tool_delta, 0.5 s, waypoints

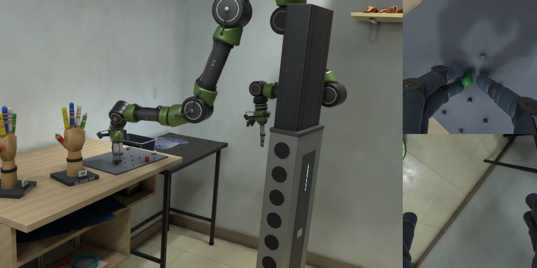R 298 419 1942, -4 87 49, -34 -48 81, 126, tips 0 -75 146, 12 74 147, -12 74 147. L -342 523 1701, 0 100 0, -39 0 92, 14, tips 0 17 145, 12 -16 147, -12 -14 147. Base. Camera 552, 1 22 98, 100 -7 0

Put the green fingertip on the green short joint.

R501500500i500500500m500500500 L500500503500500500486t500498500i500508500m500505499 B501500500
